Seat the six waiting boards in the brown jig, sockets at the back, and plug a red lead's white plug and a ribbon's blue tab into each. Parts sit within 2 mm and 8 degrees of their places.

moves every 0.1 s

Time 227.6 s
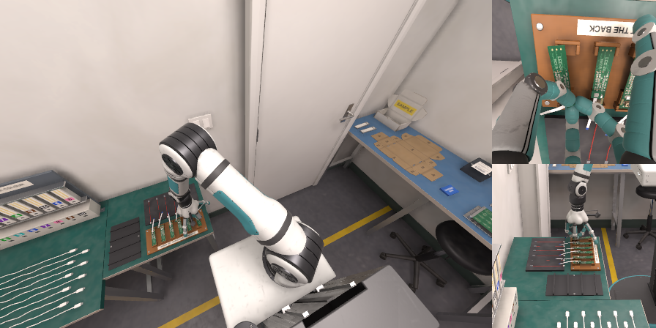C550 R429724344500600500411500546001t500489632i599468640m506503635r494504635l402468641e469570318

R501485503i501499499l497499498
R501486503i501499499
R501492502
R501497500
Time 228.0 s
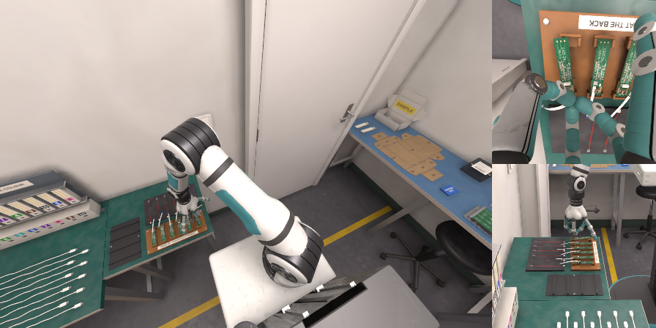C550 R429718345500600500411500546001t500489633i601467639m506503635r494504635l399467639e471566318

hold
hold
hold
hold
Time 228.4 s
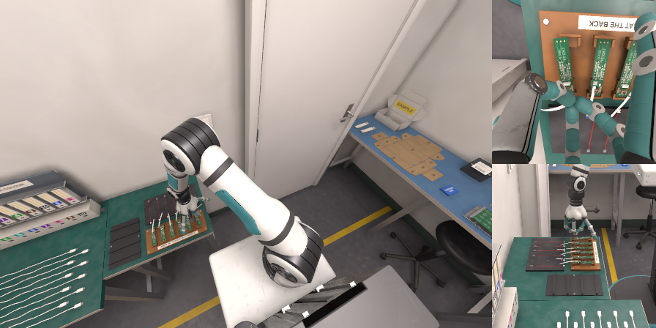C550 R429718345500600500411500546001t500489633i601467639m506503635r494504635l399467639e471566318

hold
R498492510500493500500
R494487522501485500500
R491488531501479502500
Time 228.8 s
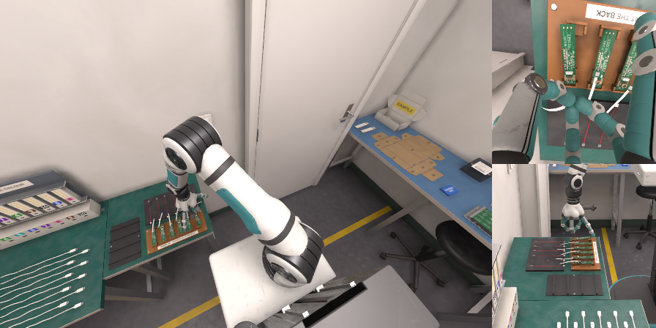C550 R428715350500600500407500536001t500489633i601467639m506503635r494504635l399467639e473566319

R490493535501476504500
R490496538501474506500t500502498i499500500l501500501
R489498541501473507500i498501501l502501501
R488499542500472507500
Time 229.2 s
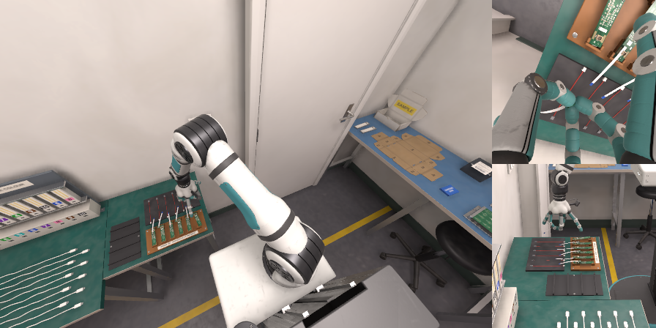C550 R422714367492600500400492497001t500489632i600467639m506503635r494504635l400467639e475570327

R489500540500472506500i498501501l502501501
R492506532499477506500
R495513521499482505500l501500501
R499518508500490503500i500500501
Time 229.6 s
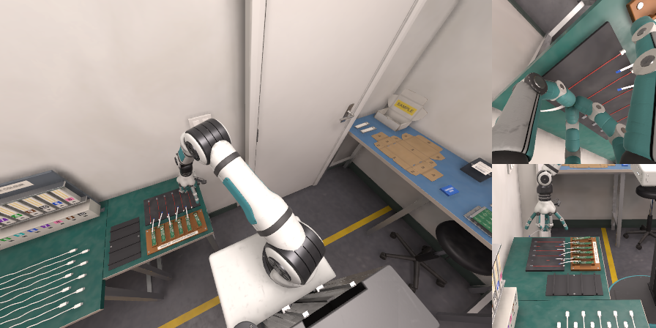C550 R418716380485599494407484466001t500489632i598468640m506503635r494504635l401468640e476580335

R502519498
R503512495t500502499
R502503497i501500499l499500499
Ri502499498l498499498
